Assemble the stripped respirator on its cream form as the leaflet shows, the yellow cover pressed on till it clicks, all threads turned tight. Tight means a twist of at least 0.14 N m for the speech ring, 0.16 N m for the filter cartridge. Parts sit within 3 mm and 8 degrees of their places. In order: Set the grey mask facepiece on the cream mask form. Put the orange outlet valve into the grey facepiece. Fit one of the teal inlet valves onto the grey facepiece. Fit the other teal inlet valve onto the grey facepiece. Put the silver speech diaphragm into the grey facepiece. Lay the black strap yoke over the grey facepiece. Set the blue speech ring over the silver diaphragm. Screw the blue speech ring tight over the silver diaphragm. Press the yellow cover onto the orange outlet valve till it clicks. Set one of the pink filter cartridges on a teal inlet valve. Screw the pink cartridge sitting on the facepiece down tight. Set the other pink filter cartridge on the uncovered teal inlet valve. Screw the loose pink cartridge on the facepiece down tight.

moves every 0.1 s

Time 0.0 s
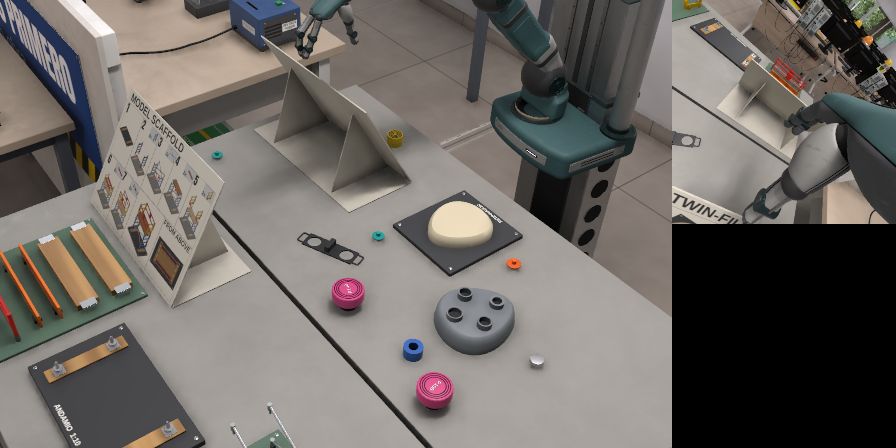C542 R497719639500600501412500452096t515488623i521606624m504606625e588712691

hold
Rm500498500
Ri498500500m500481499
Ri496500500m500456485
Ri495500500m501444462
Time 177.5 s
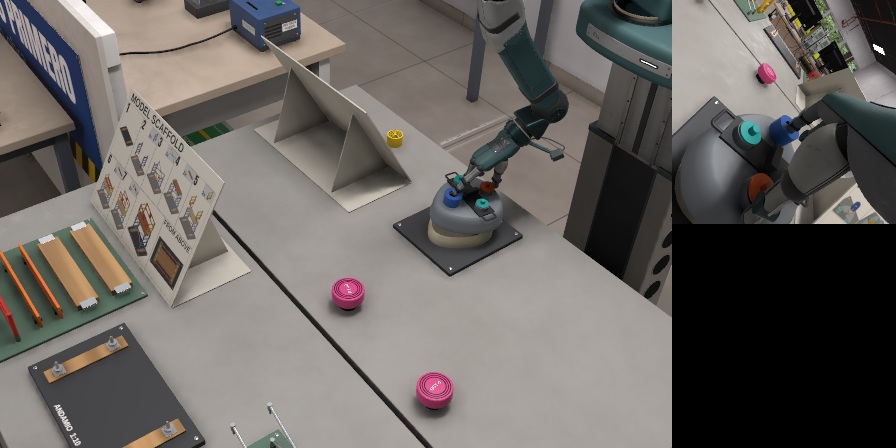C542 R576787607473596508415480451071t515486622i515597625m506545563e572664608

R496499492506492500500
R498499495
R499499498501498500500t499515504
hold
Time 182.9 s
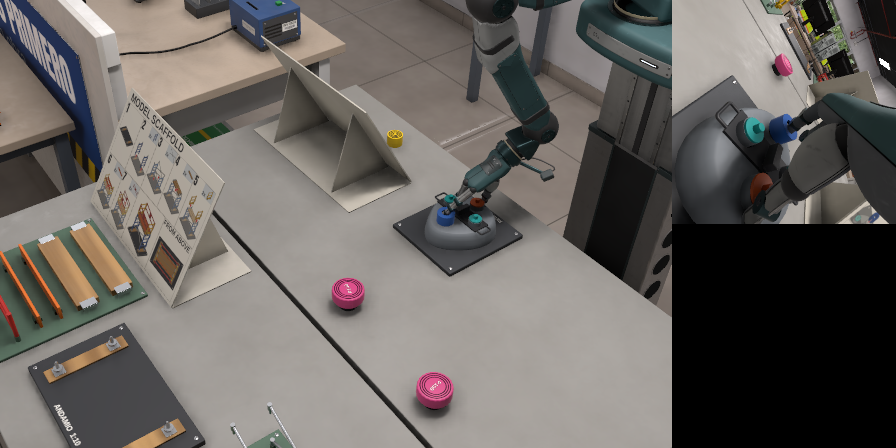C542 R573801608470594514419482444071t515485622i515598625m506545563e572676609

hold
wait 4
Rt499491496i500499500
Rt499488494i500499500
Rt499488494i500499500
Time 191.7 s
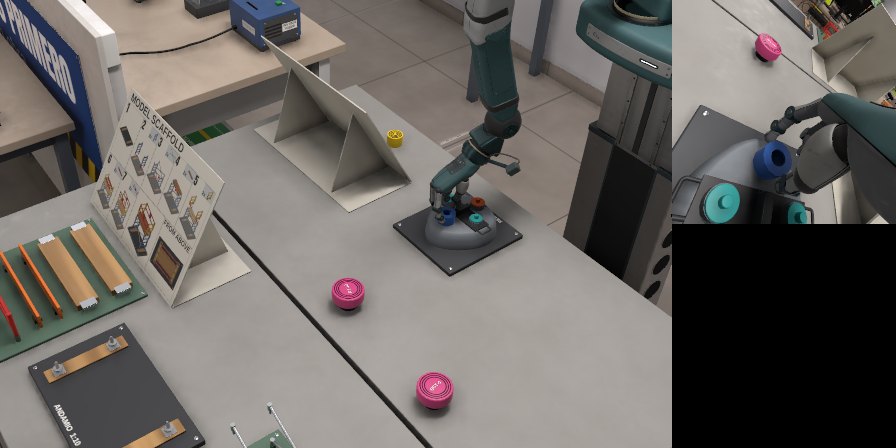C542 R562799601500600500405500470014t496526624i534565625m506545568e572660608

Rt512517498i491483495
Rt514511500i492486496
Ri491487496
Rt514510498i490487495m500500501
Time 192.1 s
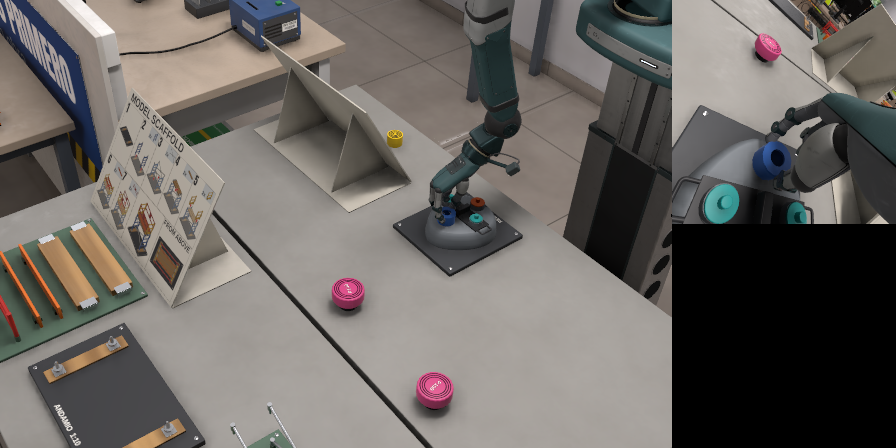C542 R561799601500600500405500470012t500527624i533564625m506545569e572660608

Rt515511497i490487495
Rt515513496i490487494
Rt516514496i491486495
Rt515516496i492485495
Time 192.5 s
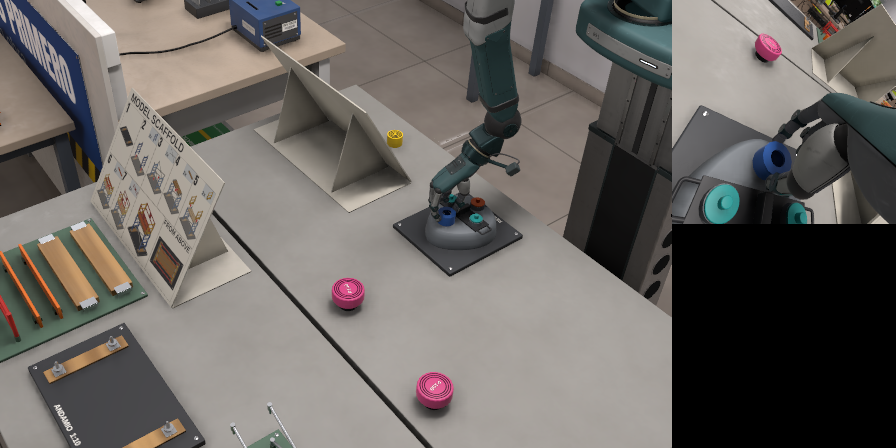C542 R561799601500600500405500470020t509522624i522569625m506545570e572660608

Rt513517495i494483495
hold
Rt504499500i497501500
Rt500496500i498504500
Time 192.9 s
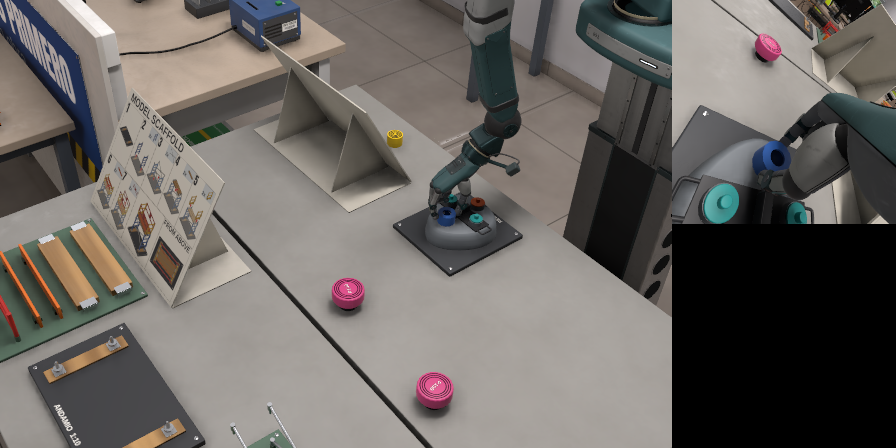C542 R561799601500600500405500470023t518520624i515571625m506545570e572660608

Rt499495500i499504500
Rt494497500i505502500
Rt486500500i513499500
Rt481506500i519494500
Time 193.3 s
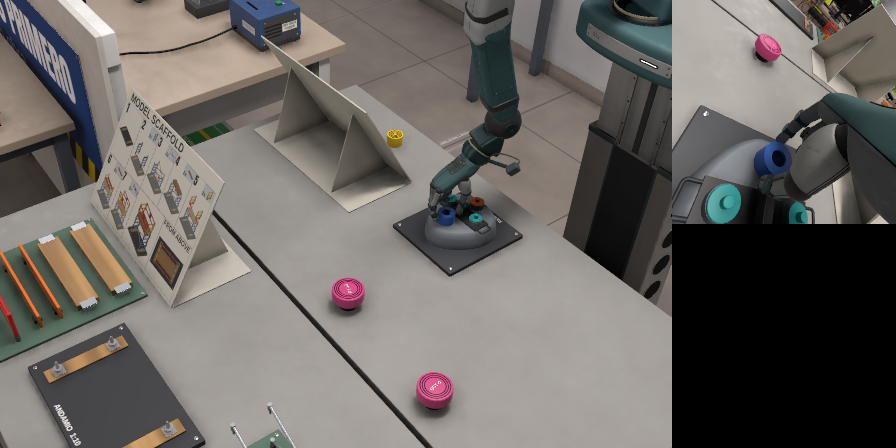C542 R562799601500600500405500470027t515517624i520574625m506545570e572660608

Rt479508499i516492499
Rt483511499i507490499
Rt490515498i497487498
Rt495519496i491484496
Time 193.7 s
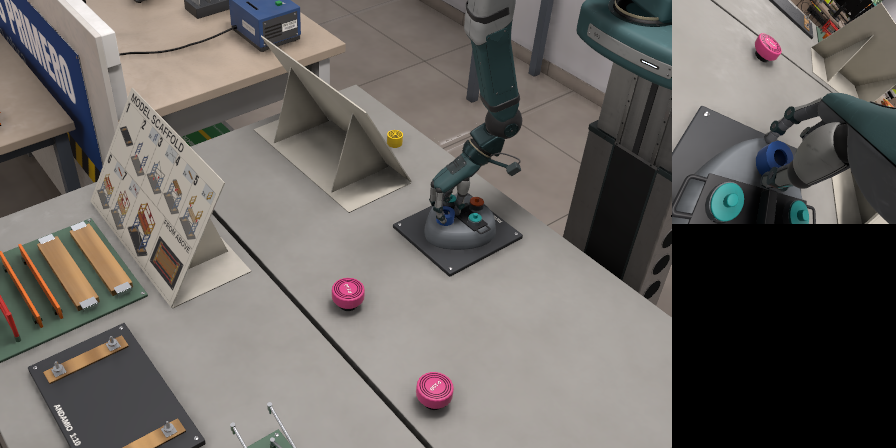C542 R562799601501600500404501471014t507525627i534563625m506545570e572659608

Rt500515497
Rt506512497i491487496
Rt507512497
Rt508512496i491488495
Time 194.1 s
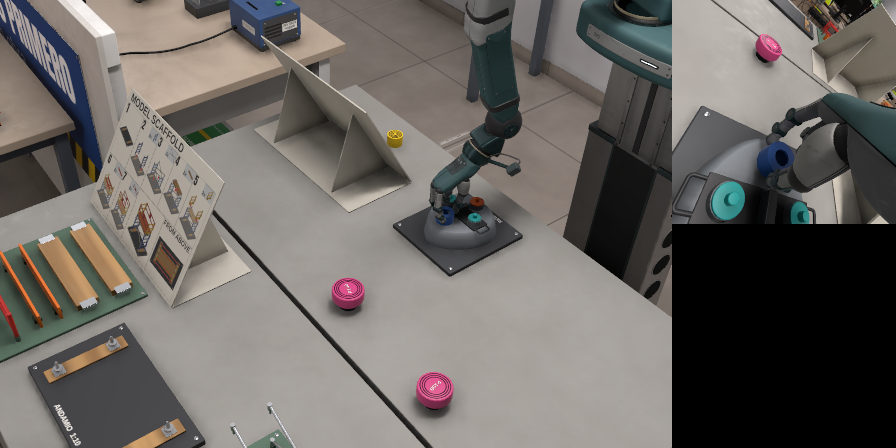C542 R562799600500600500405500470014t508525626i531563625m506545570e572660608

Rt509513496i491488495
Rt509514495i490488495
Rt509515495i491487495
Rt508516495i492485495
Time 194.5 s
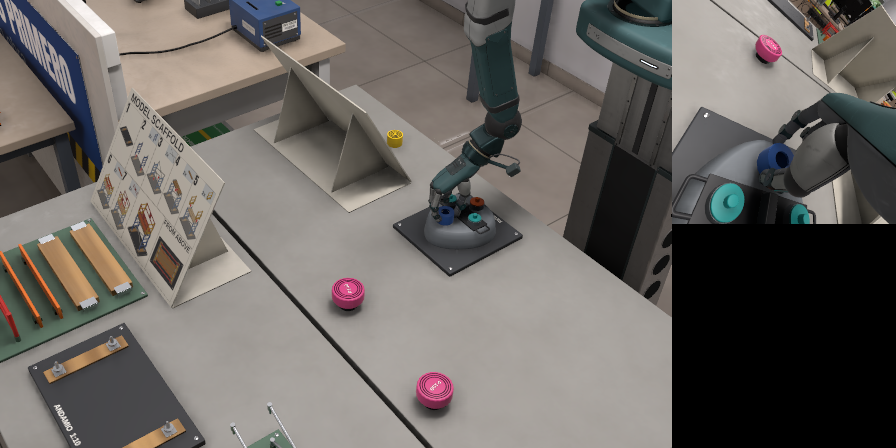C542 R561799600500600500405500470018t516523625i523568625m506545570e572660608

hold
Rt499498499i495501500
Rt497495499i497503500
Rt496493500i497505500
